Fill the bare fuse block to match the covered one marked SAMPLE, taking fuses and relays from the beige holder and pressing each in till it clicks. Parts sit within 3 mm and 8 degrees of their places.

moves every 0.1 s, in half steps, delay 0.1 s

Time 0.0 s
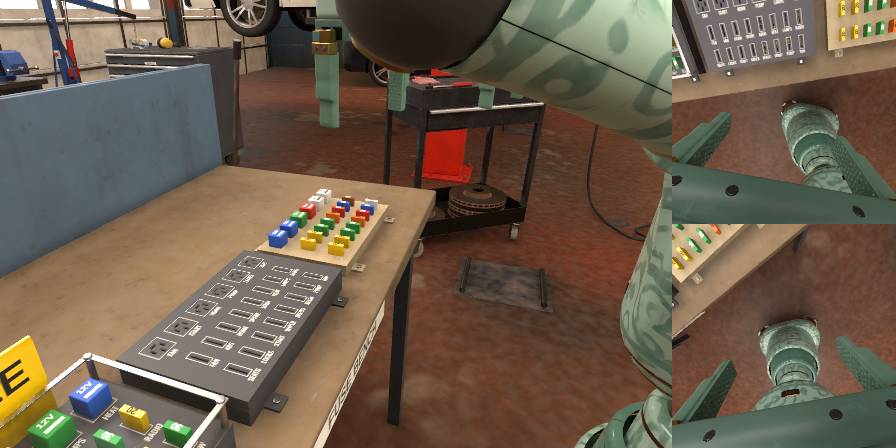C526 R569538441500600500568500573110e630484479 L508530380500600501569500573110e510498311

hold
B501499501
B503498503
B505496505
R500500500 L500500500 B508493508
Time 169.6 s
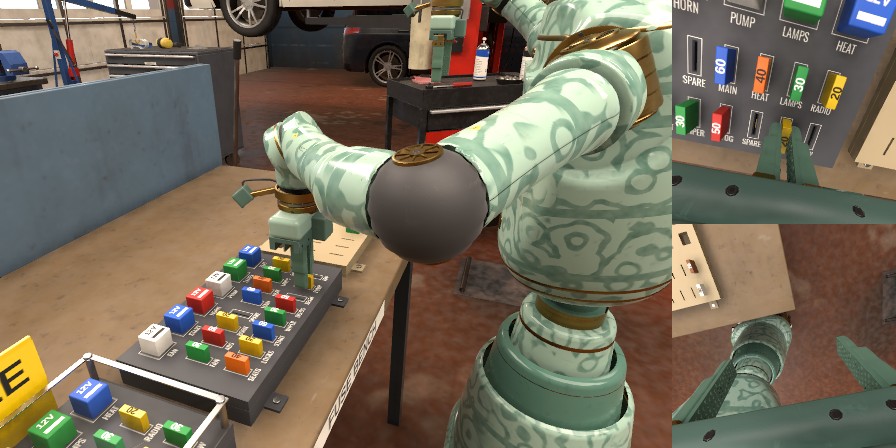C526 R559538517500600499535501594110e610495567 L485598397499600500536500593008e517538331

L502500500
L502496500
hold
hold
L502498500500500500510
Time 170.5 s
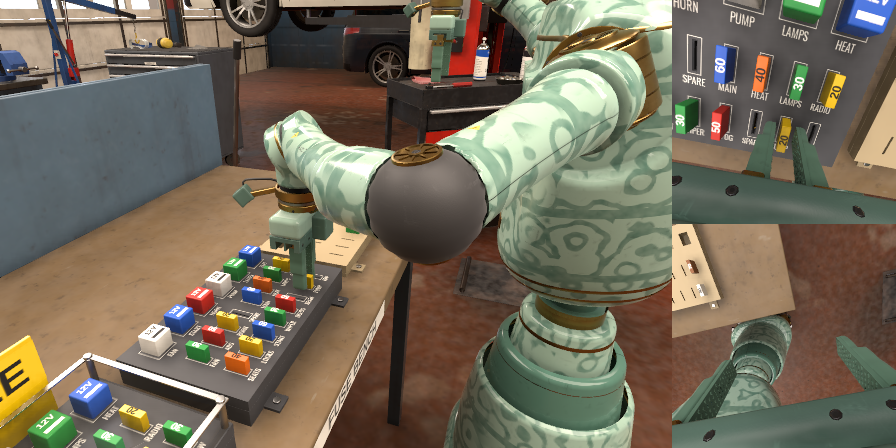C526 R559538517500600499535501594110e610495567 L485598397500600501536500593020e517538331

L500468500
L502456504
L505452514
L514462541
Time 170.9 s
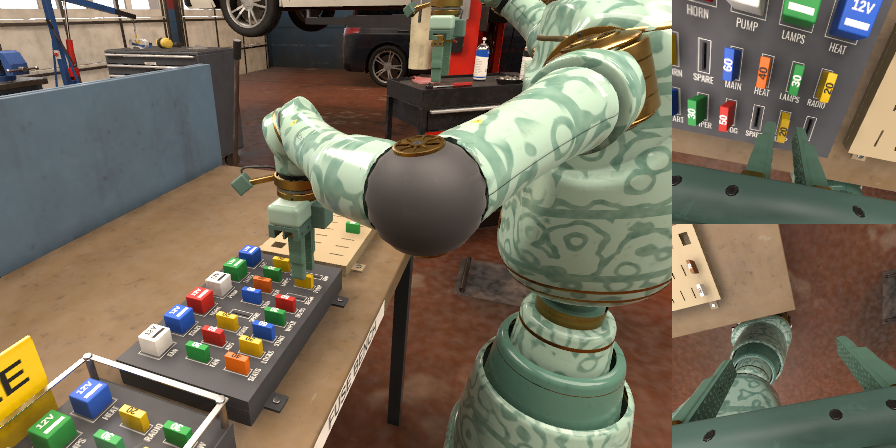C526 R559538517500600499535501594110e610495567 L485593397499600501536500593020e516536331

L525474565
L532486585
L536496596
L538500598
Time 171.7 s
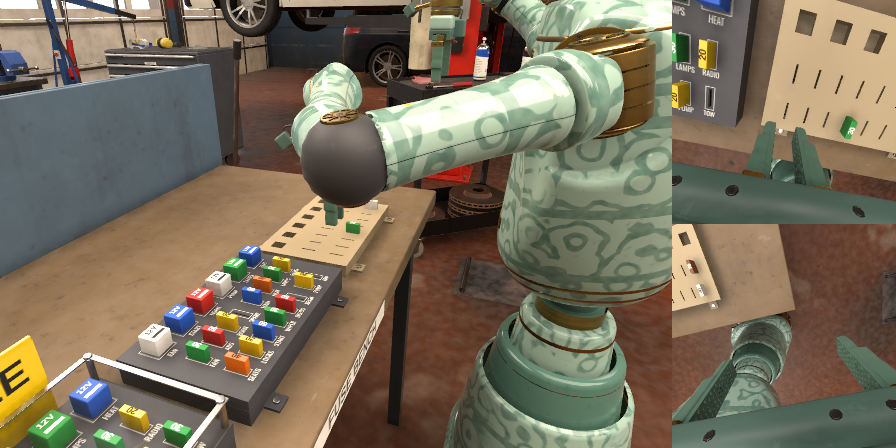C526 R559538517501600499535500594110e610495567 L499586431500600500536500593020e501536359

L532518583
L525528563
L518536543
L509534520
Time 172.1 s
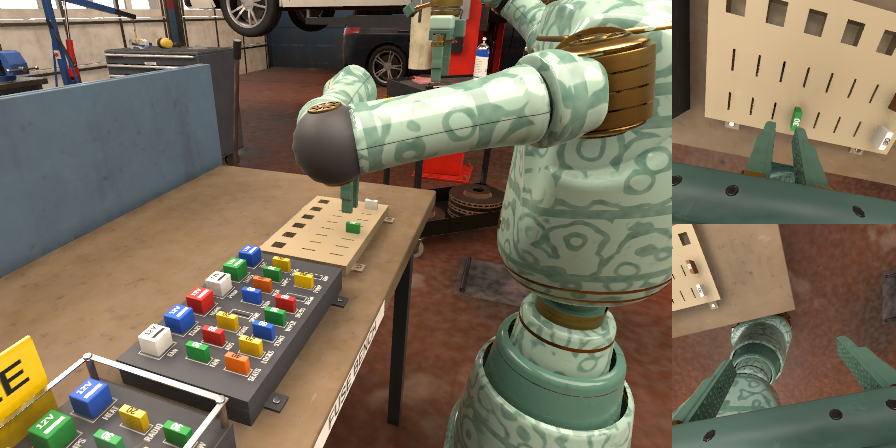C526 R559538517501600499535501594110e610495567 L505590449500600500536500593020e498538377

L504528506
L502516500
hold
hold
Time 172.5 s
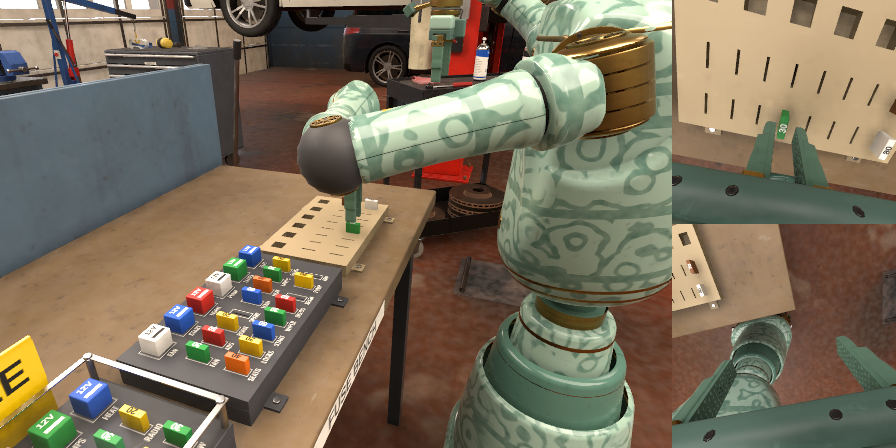C526 R559538517500600499535501594110e610495567 L507595451500600500536500593020e499542379

L500508498
L500516498
L500522498
L500522498
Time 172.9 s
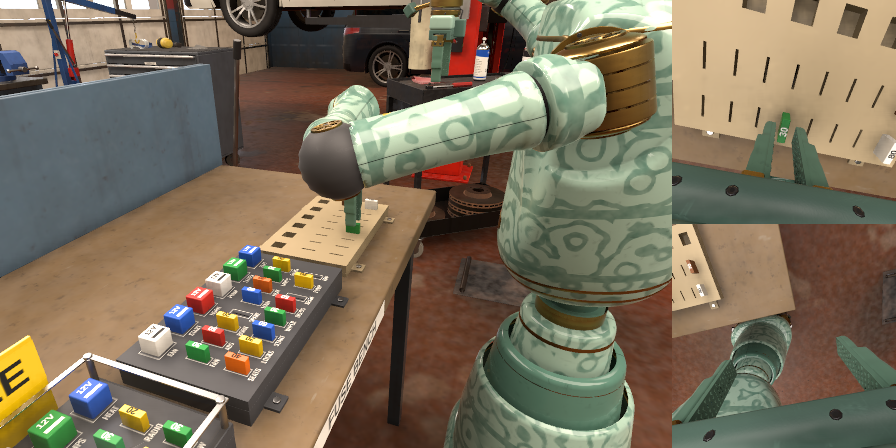C526 R559538517500600499535501594110e610495567 L507598451500600500536500593020e499544379

L502518500
L502514500e504516500
Le504512500
hold
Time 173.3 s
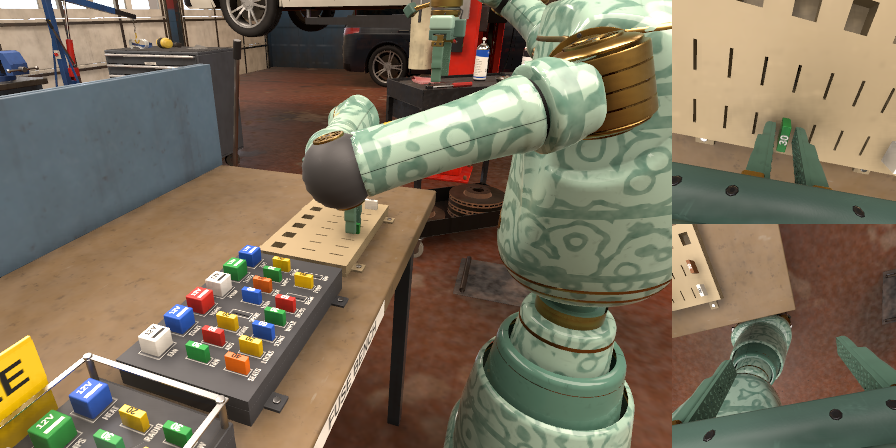C526 R559538517500600499535501594110e610495567 L507602451500600500536500593020e500547379

hold
L502500498500500500480
hold
hold
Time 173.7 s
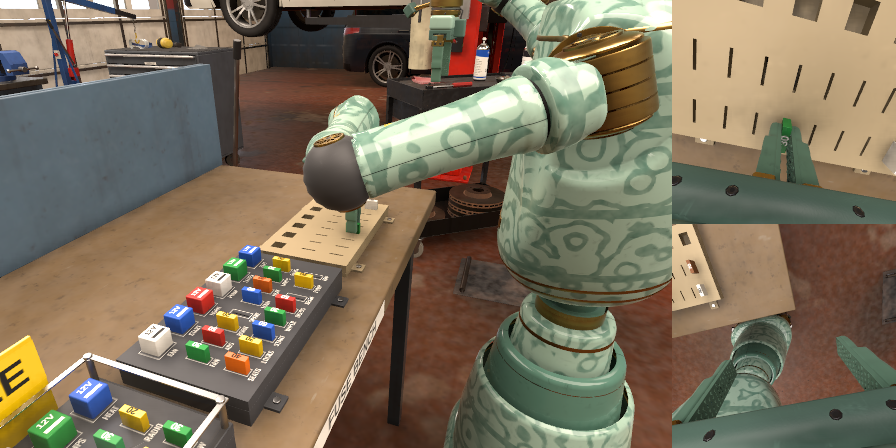C526 R559538517500600499535501594110e610495567 L507602451500600501536500593008e500547379

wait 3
L500482500
L500462500
L498442496
L495432486
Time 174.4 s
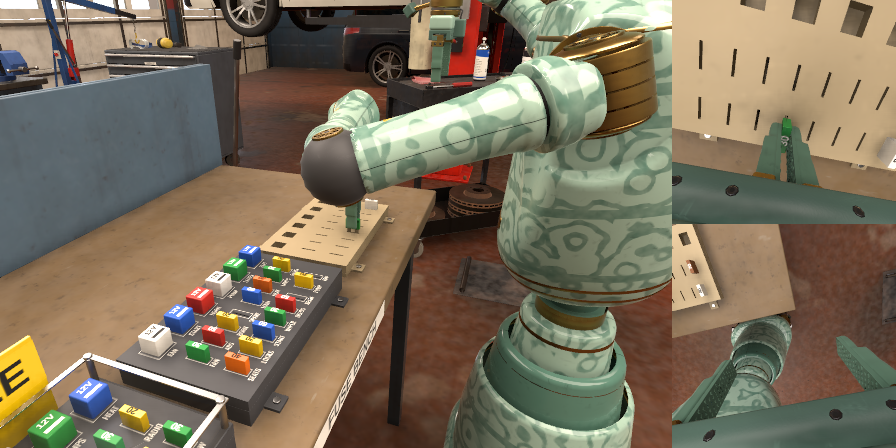C526 R559538517501600499535501594110e610495567 L507598451500600501536499593008e500545379

L486438463
L479454439
L470474417e512488418
L464488402e522502405
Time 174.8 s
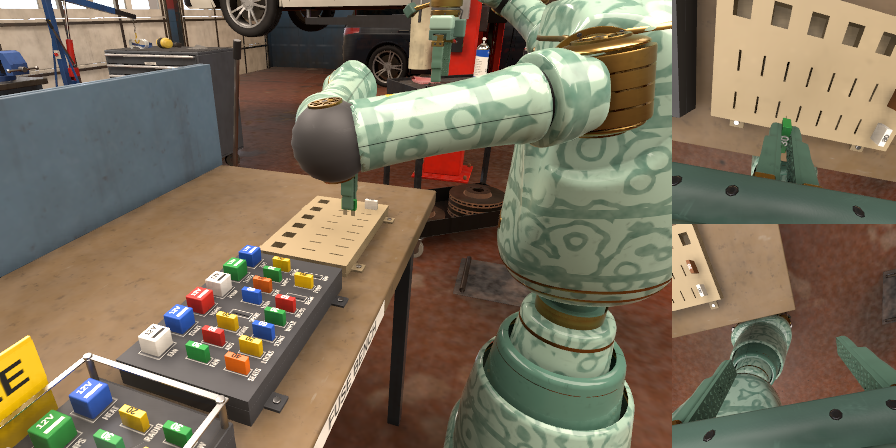C526 R559538517500600499535501594110e610495567 L505587446500600501536499593008e498535371

L463498394
L463502392
L462504396
L464510402
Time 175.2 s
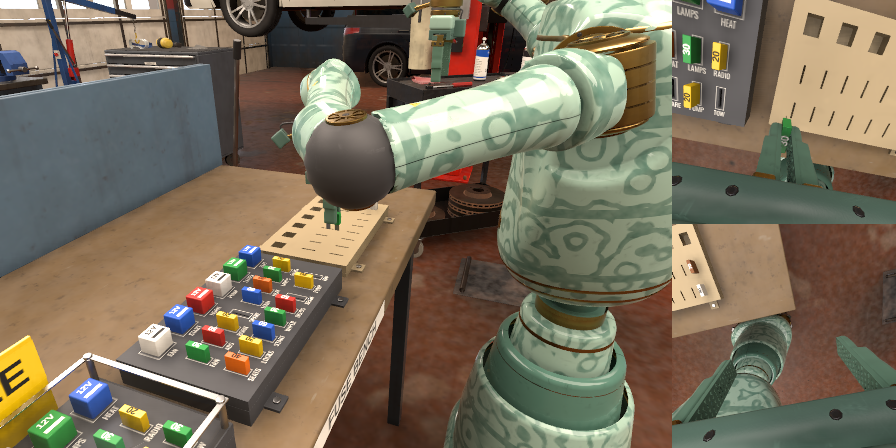C526 R559538517500600499535501594110e610495567 L496584422500600501536499593008e504535350

L471522423
L480532443
L489534468
L495528486
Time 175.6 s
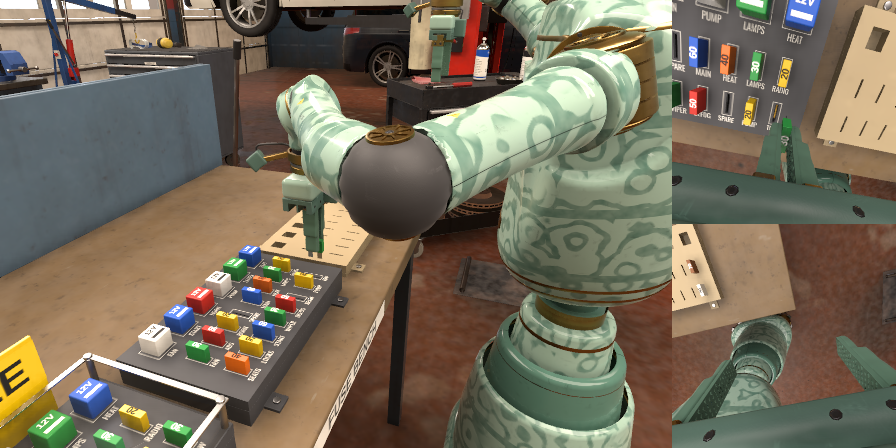C526 R559538517500600499535501594110e610495567 L489589405500600501536499593008e512536336

L498516496
hold
hold
hold
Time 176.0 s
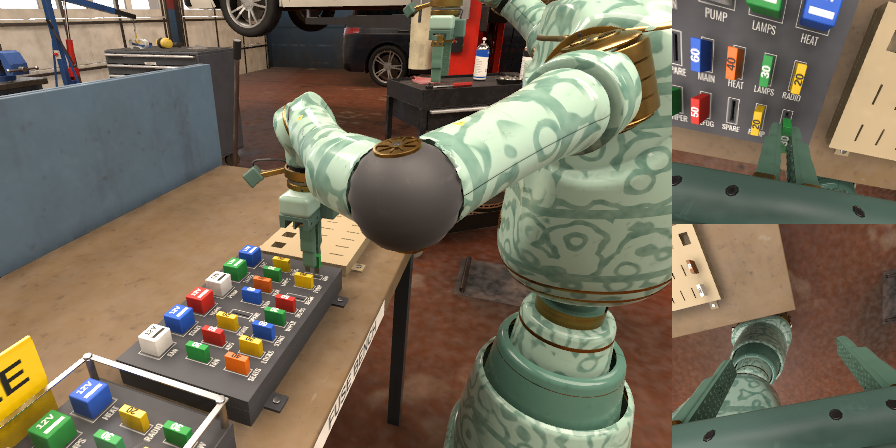C526 R559538517500600499535501594110e610495567 L488593404500600500536500593008e513538335

L502504502
L502512502
L502518500
L500520500
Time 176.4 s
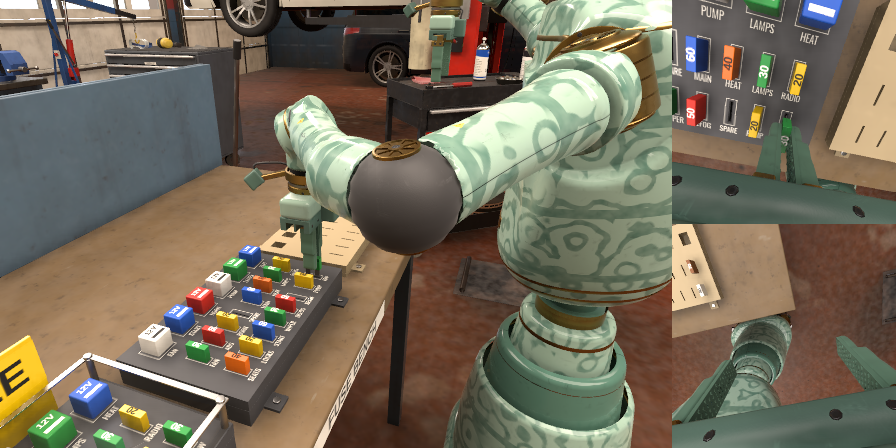C526 R559538517500600499535501594110e610495567 L489594404500600500536500593008e513538335

L500522500
L502524500
L502522500
L502520498
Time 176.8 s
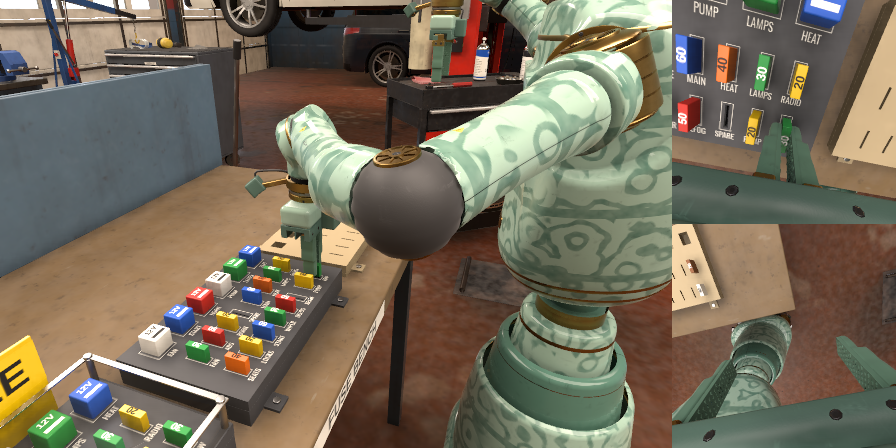C526 R559538517500600499535501594110e610495567 L488598404499600500536500593008e514540336

L502510498
L502504498
L502500500
L502496500
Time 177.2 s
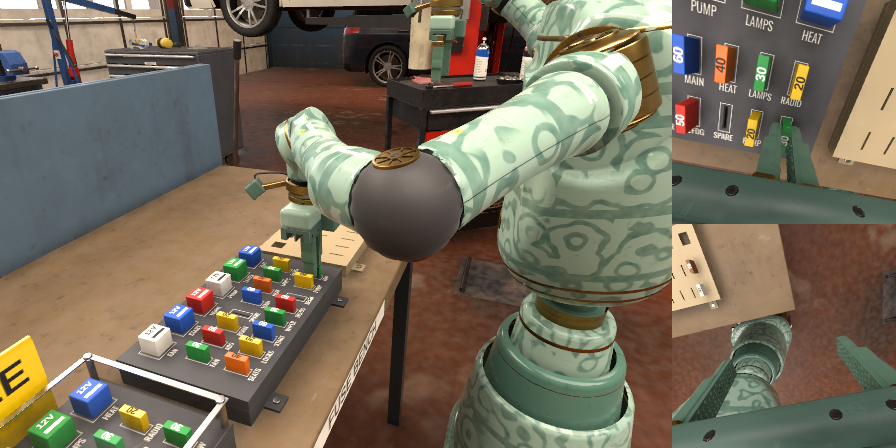C526 R559539517500600499535501594110e610495567 L488598404499600501536500593008e514540336

hold
hold
L502498500500500500510
L502498500500500500512
hold
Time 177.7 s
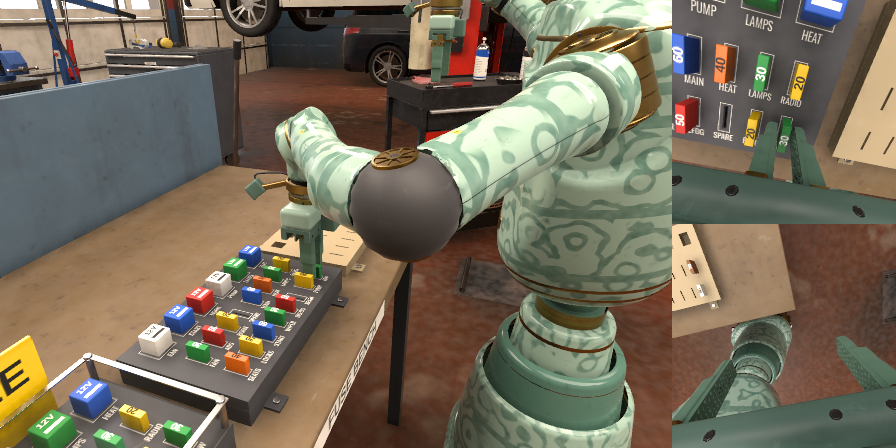C526 R559538517500600499535501594110e610495567 L489598404499600501536500593020e514540336

L500496498
L500484498
L500468500
L500444500
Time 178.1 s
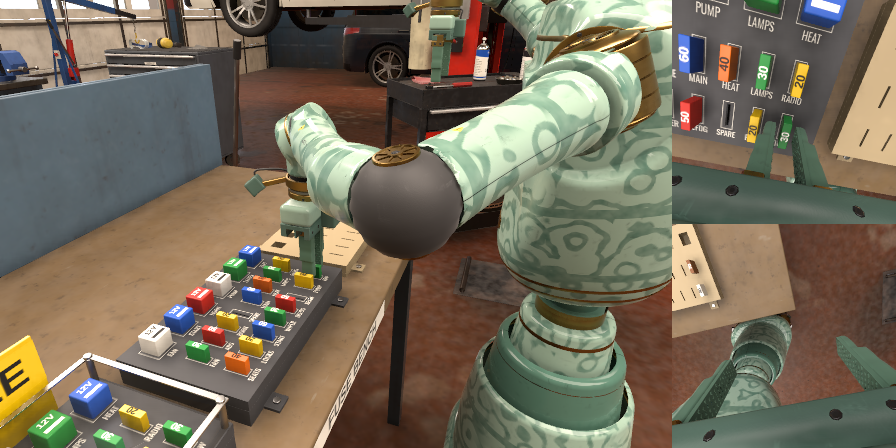C526 R559538517501600499535501594110e610495567 L489596404500600500536500593020e514539335

L500426496500500500540
L497412482500500500540
L495408468500500500540
L492412452500498498540
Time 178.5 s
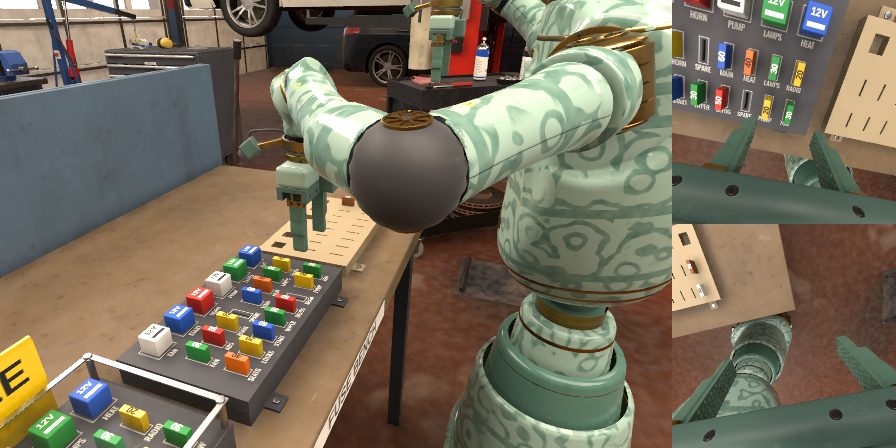C526 R559538517501600499535501594110e610495567 L488582402499600501536500593060e513532334

L491418440500498498532
L491428434
L491438434
L490450442
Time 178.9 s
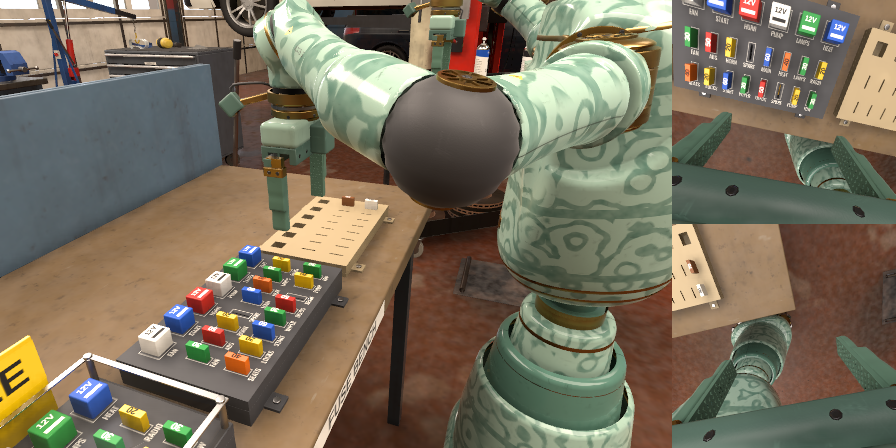C526 R559538517500600499535501594110e610495567 L486563389499600501535499594110e519524326

L492460452
L496470464
L497480476498500500500
L499490488
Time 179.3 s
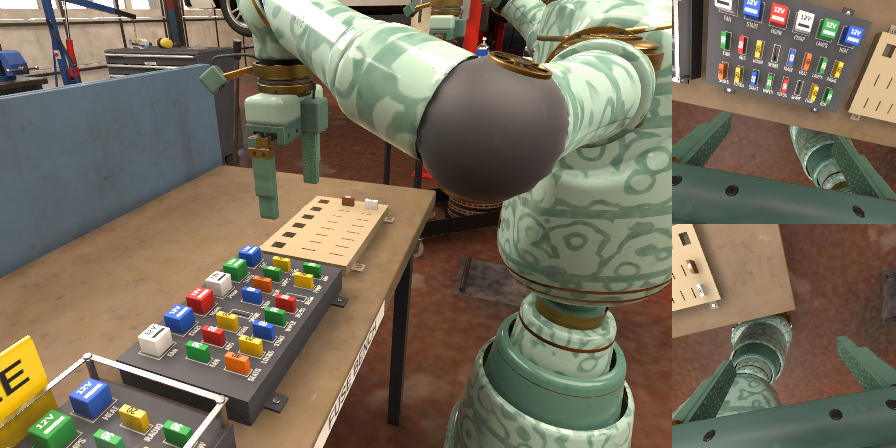C526 R559538517500600499535501594110e610495567 L485555379500600501535499594110e524521322

hold
hold
hold
hold
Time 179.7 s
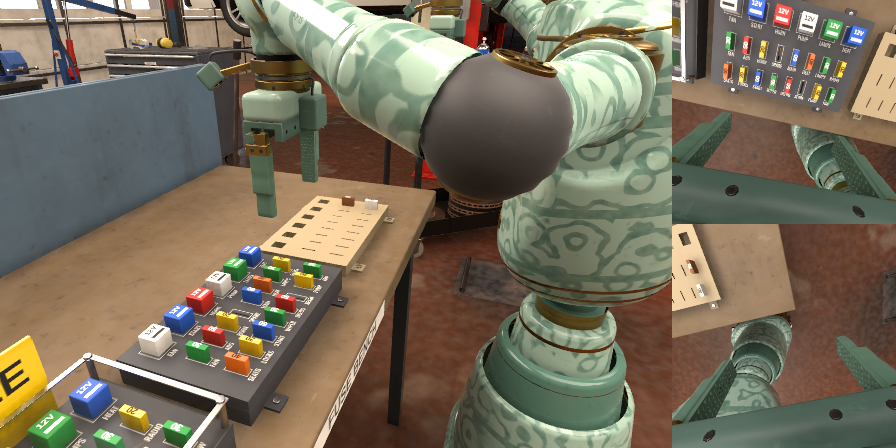C526 R559538517500600499535501594110e610495567 L485554378500600501535500594110e525520321

hold
hold
hold
hold
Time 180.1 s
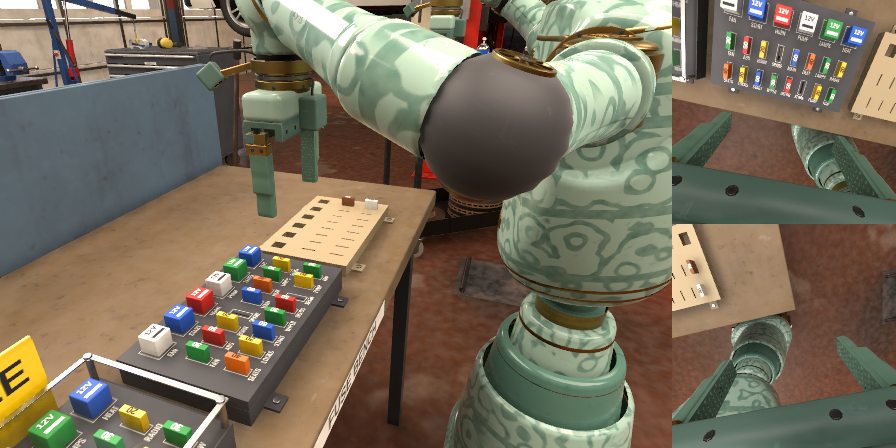C526 R559538517500600499535501594110e610495567 L485554378500600501535500594110e525520321

done
